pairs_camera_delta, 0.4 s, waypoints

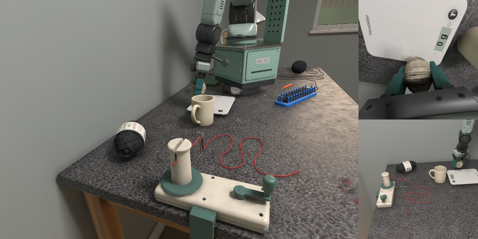R 76 -125 853, -15 88 45, -2 45 -89, 53. Camera 1069, -5 -91 -41

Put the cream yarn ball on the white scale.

position x=+66 y=-2 z=+32 rotation rx=+0.1 ry=-0.2 rz=-0.3 grip=-3
